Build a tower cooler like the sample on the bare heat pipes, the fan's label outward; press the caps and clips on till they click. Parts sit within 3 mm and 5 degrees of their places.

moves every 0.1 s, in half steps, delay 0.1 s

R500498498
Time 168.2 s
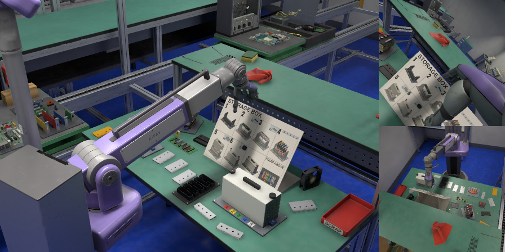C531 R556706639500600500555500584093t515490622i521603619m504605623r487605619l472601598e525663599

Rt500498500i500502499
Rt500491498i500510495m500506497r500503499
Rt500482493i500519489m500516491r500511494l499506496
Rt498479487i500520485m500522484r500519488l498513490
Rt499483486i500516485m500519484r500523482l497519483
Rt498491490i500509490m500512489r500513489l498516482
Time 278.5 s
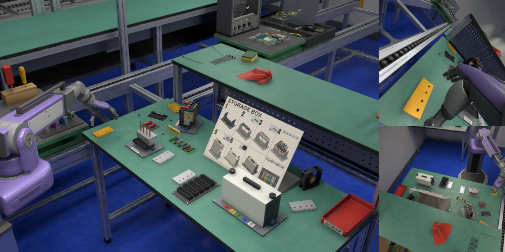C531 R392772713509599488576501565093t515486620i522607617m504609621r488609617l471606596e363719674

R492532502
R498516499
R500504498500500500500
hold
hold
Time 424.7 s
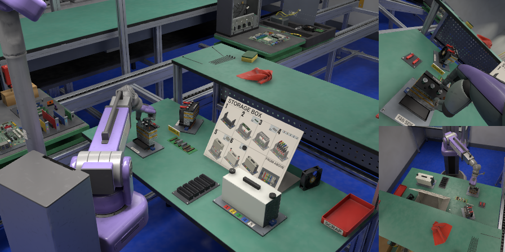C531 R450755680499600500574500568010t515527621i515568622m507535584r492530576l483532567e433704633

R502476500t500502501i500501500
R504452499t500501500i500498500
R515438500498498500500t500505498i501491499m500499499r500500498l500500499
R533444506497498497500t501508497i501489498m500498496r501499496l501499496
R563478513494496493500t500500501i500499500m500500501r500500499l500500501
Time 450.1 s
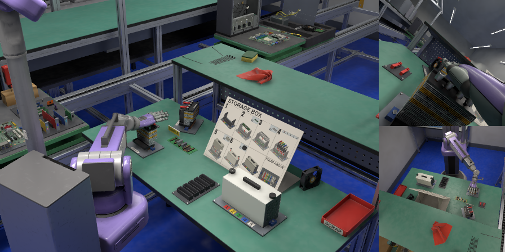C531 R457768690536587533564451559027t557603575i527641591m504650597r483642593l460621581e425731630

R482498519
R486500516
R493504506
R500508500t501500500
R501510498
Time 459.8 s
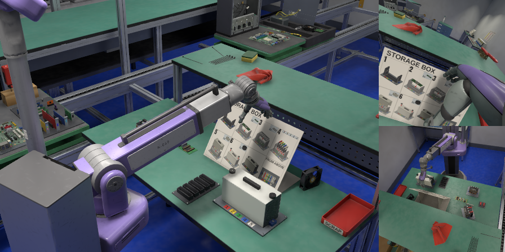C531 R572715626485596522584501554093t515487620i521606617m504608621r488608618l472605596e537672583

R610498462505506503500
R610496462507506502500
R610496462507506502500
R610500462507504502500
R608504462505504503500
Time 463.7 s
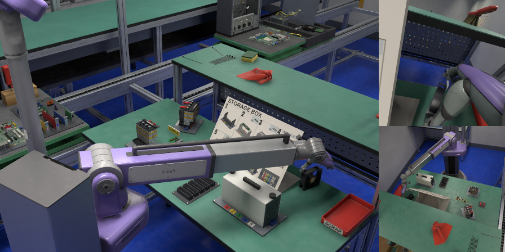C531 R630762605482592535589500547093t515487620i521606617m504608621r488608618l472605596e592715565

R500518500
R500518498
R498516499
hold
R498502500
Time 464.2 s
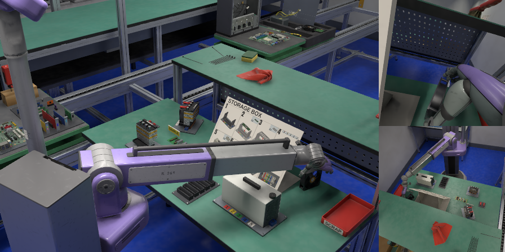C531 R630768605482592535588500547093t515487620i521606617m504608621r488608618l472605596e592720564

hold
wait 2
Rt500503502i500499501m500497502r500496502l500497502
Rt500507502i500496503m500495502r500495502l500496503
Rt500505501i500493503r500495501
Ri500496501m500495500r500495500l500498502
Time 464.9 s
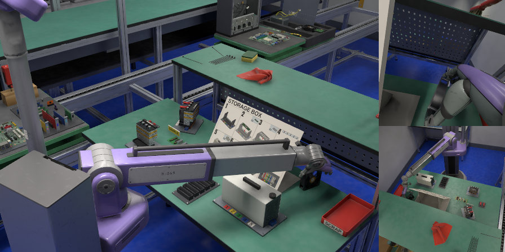C531 R630768605482592535588500547093t515492622i521603619m504604623r488604620l472601599e593720564

Ri500502499m500495500r500496500l500498501
Rm500496500l500497502
Rt500502500l500499501
Rt500504501l500499501
Rt500510501i500497501m500498500
Rt500516502i500494502m500496501r500498500l500498501
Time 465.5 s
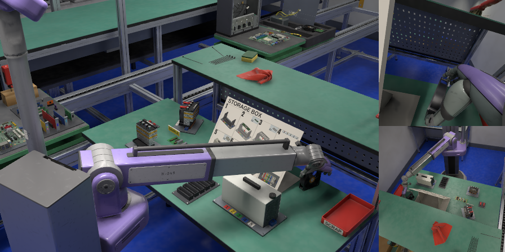C531 R630768605482592535588500547093t515493622i521605618m504599623r488600620l472598600e592720564

Rt500516501i500493502m500494500
Rt500515501m500492501
Rr500499500
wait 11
R498492499
R498484499
R498476499
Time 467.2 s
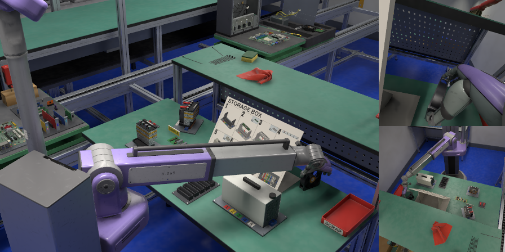C531 R630768605482592535588500547089t515497622i521602619m504600623r488597620l472596601e592720564

R500472500
R500470500
R500474500
R498484499
hold
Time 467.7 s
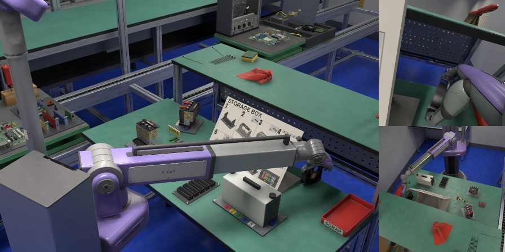C531 R630762605482592535588500547089t516497622i521602619m504600623r488597620l472596601e592715564

hold
hold
hold
R498472499
R495448495
R481428484500502500500
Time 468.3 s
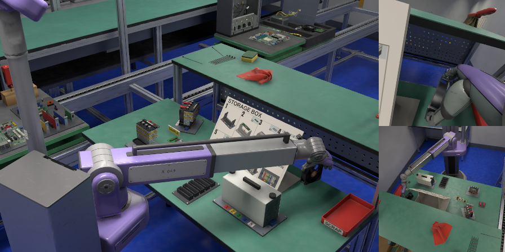C531 R630759605482592535588500547089t516497622i521602619m504600623r488597620l472596601e592713564

R468424471500504500500
R452430459500506500500
R443438448500506502500
R433444441500506502500
R430446437502508501500
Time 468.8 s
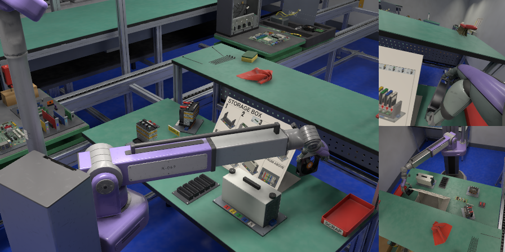C531 R620742596483592536590500543089t516497622i521602619m504600623r488597620l472596601e582699558

R427448440502508501500
R424452445500508502500
R414456462500512502500
R403460483502518501500
R398470514503522503500
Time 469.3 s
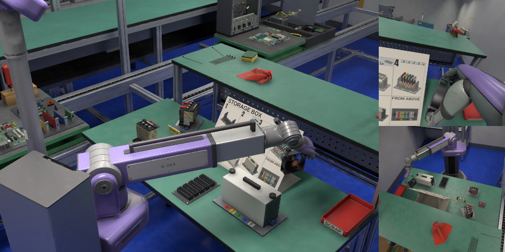C531 R598730584486591539595500532089t515497622i521602619m504600623r488597620l472596601e555688546

R400480536503522503500
R405490557503522503500
R408496567502524501500
R412500576504524501500
R415502579505524503500
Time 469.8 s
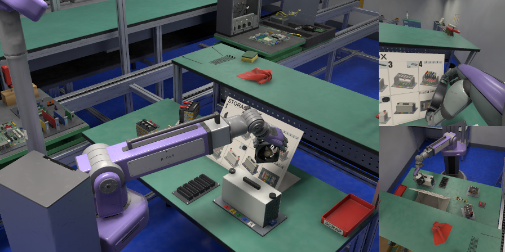C531 R574727598494590544599501512089t515497622i521602619m504600623r488597620l472596601e528686559

R414504582505524503500
R416504581505524503500
R420506584504524501500
R423506588504524501500
R422508584504522501500
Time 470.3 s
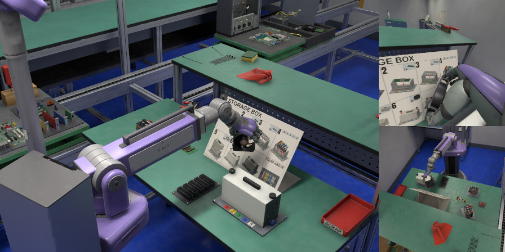C531 R556729618502588547600502492089t515497622i521602619m504600623r488597620l472596601e510688575

R417508579505522503500
R411510570505522503500
R403512566504522501500
R399514557504520501500
R397514551504520501500
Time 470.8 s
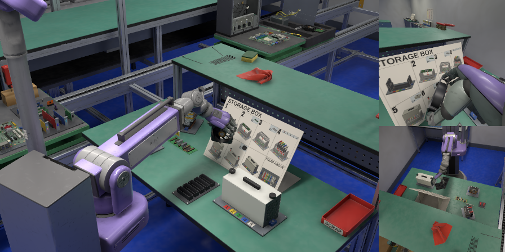C531 R534732638511587549596503473089t515497622i521602619m504600623r488597620l472596601e489691595

R393514542504518501500
R390516536504518501500
R390516528502516501500
R388518522502516501500
R388518512502516501500
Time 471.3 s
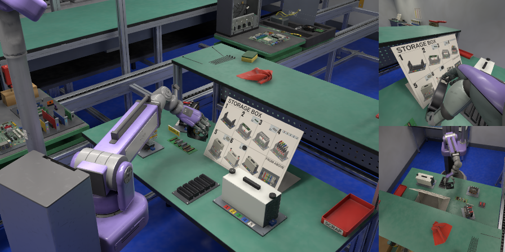C531 R505736649521585549590503456089t515497622i521602619m504600623r488597620l472596601e461695609

R384518507502516501500
R384518499502516501500
R385518492502518501500
R388520489502518501500
R388520491502518501500
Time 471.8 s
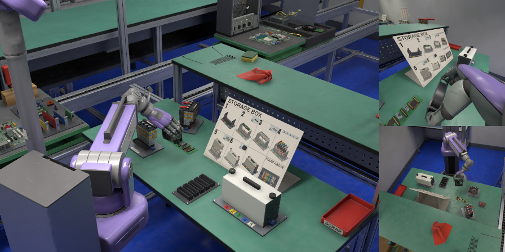C531 R475741649529583547582503443089t515497622i521602619m504600623r488597620l472596601e436700614

R389520502502516501500
R390520514502516501500
R398522522500516502500
R406522528501516504500
R422522532501514504500
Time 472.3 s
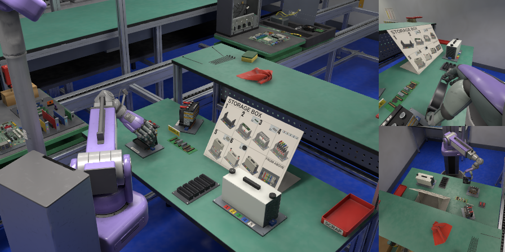C531 R451745652536582545574504433089t515497622i521602619m504600623r488597620l472596601e417704620

R433522536500512502500
R450524540500508502500
R466524544500506502500
R484522543
R496518540
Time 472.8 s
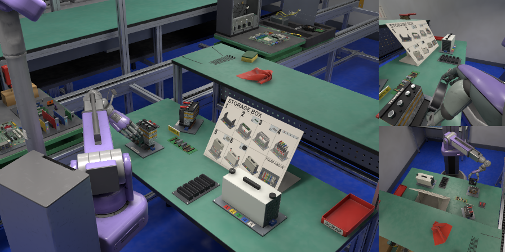C531 R437752664540582542568505426089t515497622i521602619m504600623r488597620l472596601e403710637

R503516536
R505514536
R506514532
R504510526
R503504514
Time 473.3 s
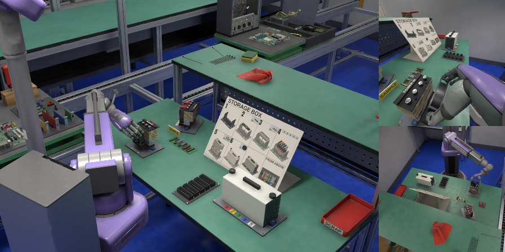C531 R438756672539582542568505426089t515497622i521602619m504600623r488597620l472596601e403712644

hold
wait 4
R501498498
R503500497
hold
R501498498
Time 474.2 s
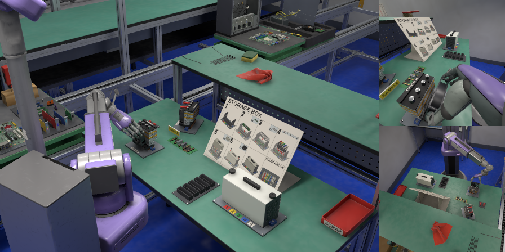C531 R438757673539582542568505427089t515497622i521602619m504600623r488597620l472596601e403713646

hold
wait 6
R505502503500502498500
R510506508
R513510511501500498500
R511510510501500498500
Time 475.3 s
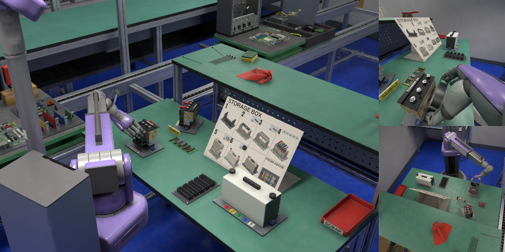C531 R440758675540582542567505426089t515497622i521602619m504600623r488597620l472596601e404715648

R507508504
R504508499
R500506494
R500504492
R500502492498500500500
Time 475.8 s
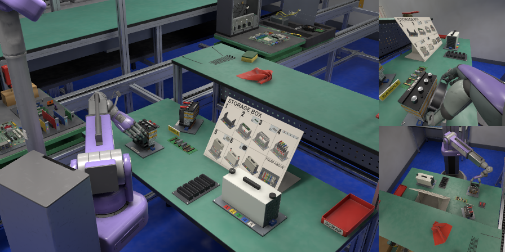C531 R440760675541581542567504426089t516498622i521602619m504600623r488597620l472596601e404717648

R500500492497500503500
R503498497495500503500
R507498502493500506500
R507500504491500506500
R505500505491500506500
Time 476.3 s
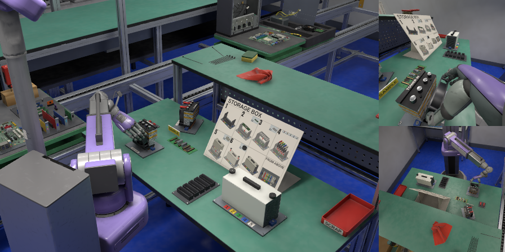C531 R441761675538585538567503426089t516497622i521602619m504600623r488597620l472596601e406716650

R505500505491500504500
R505498505491500504500
R505498505491500506500
R506498507491500506500
R508498506491500506500
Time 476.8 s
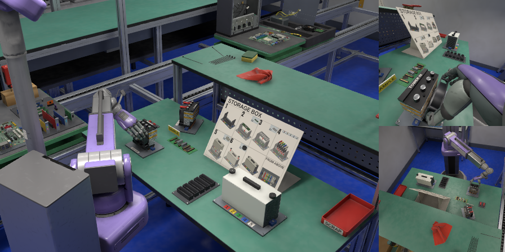C531 R441761676534588532567501426089t516497622i521602619m504600623r488597620l472596601e408715653

R508498506491500506500
R506498507494500508500
R505498505493500506500
R503498503
hold
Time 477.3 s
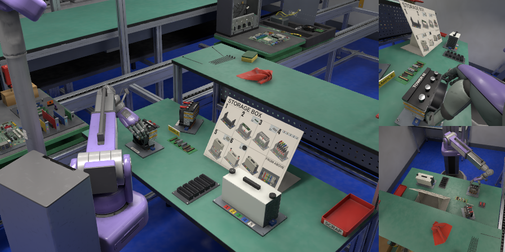C531 R443761678529592526567500426089t516497622i521602619m504600623r488597620l472596601e411714658

hold
R501498498
hold
Rt500507501i500498501m500496501
Rt500501500i500501500m500501500
Rt500499500r500501500
Ri500500499l500501500
Rt500499500i500500499m500501500r500502500l500501499
Rt500499500i500501499r500502500l500502499
Rt500495500i500505497m500505499r500505500l500504498
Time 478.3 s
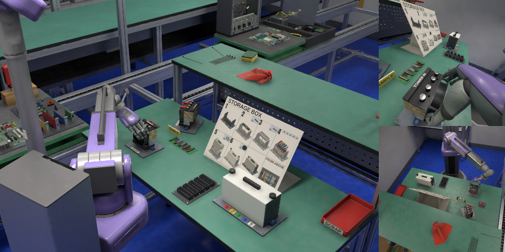C531 R443761678529592526567500426093t515495622i521604618m504602623r488599620l471597601e411714658

Rt500492498i500507497m500507498r500508498l501504497
Rt500493498r500508498l501504497
Ri500502499l500504497
R501496498t500498499r500503499
R501494498i500499501
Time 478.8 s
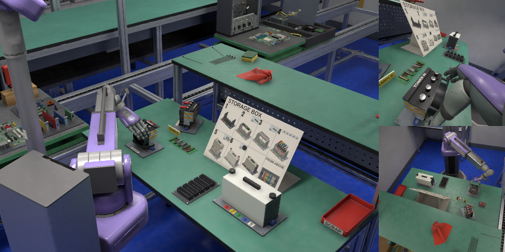C531 R443761678529592526567500426093t515487620i521611615m504609621r488608618l472603597e411714658

R501484498i500498502l500501499
R501466498i500497502
R501448498
R504436499i500499500
R513440511495494505500
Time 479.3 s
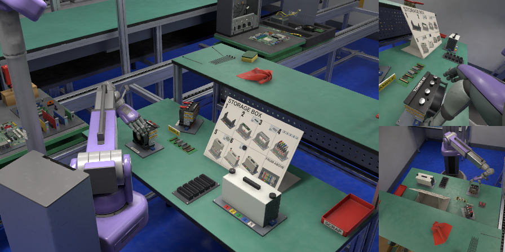C531 R443755678529592526567500426093t515486620i521608617m503609621r488610617l472605596e411709658

R530458529488486511500
R545478546484480517500
R554492556480476518500
R554500558480476518500
R554504558479476516500
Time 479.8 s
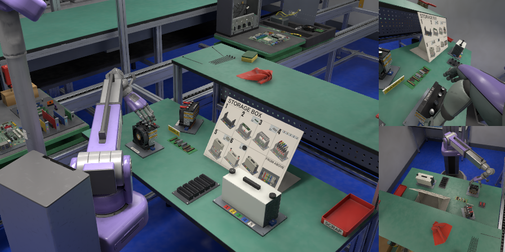C531 R452747688514598517577500437093t515486620i521607617m504609621r488610617l472605596e424698670

R549502554479476514500
R545502546481478513500
R536500536486484510500
R525500527489488507500
R517498516495492503500
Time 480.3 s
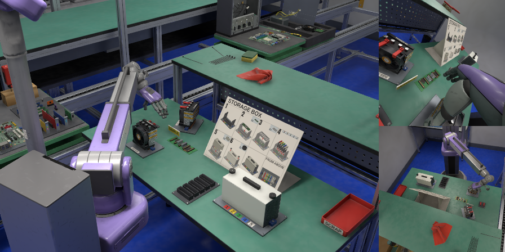C531 R462748699501600502587500451093t515486620i521607617m504609621r488610617l472605596e436698684

R508498506498496500500
hold
hold
hold
hold
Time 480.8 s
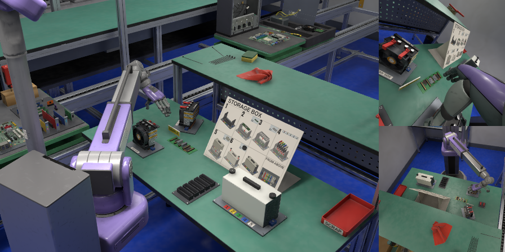C531 R464748701500600500589500454093t515486620i521607617m504609621r488610617l472605596e437698685

Ri499500500m500495501r500499500
Rt500501501i497498501m500473500r499483504l500494503
Rt500503502i496497502m501446487r500450497l501472508
Ri496496502m502441472r503431473l506443497
Rt500503501m502460472r504445459l508440477
Ri498499500r503475470l508459468
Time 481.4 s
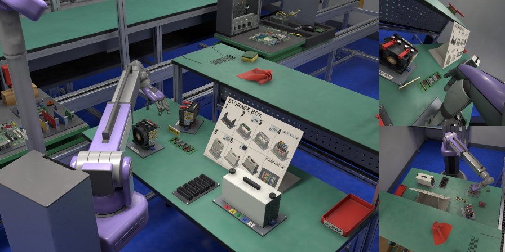C531 R464748701500600500589500453072t515489622i517604618m505548604r489546605l475560601e437698685

Ri499500500m501494492r501494487l504485480
Rm501497493
R501498498r500498494l502499495
Rr500499497l501499498
R503498495r500499497l501499498 B500501500
